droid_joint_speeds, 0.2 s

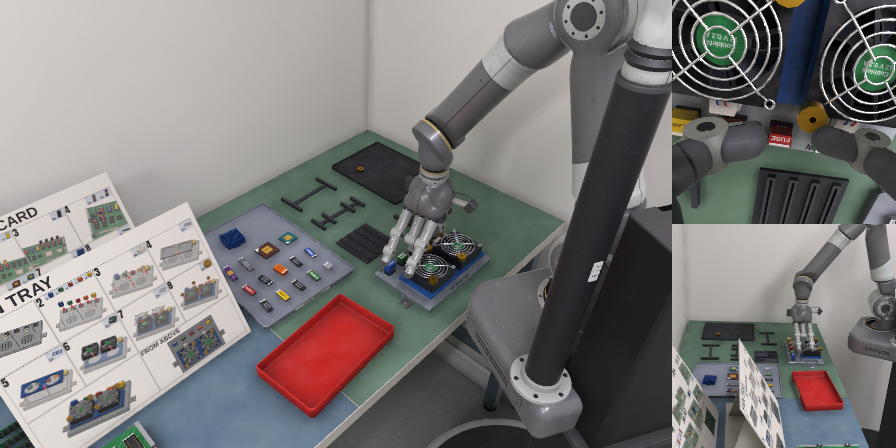R joints -21 9 2 135 -11 41 -112, 393 143 72, 0 0 -100, -58 81 0, 30, tips 0 -24 158, 30 125 157, 0 29 163, -30 124 157. Torso joints 736. Base. Camera -460 576 885, 75 -19 -63, -27 -96 -3

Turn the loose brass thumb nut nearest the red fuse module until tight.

[-0.15, 0.06, 0.06, -0.08, -0.05, 0.03, 0.23, 0.87, 0.000, 0.000, 0.000, 0.000, 0.000, 0.000, 0.000, -0.012, -0.002, 0.000, 0.000, 0.000, 0.000, 0.000, 0.000, 0.00]
